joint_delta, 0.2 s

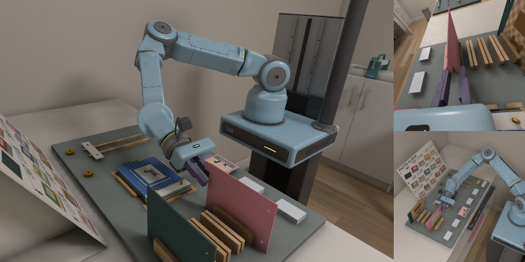R joints 35 74 62 104 16 31 56, 565 220 86, -1 94 -35, 100 1 0, 16. Torso joints 504. Base. Camera 902 558 410, -61 -67 -41, -76 65 6

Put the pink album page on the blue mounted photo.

R486509503503511476501500
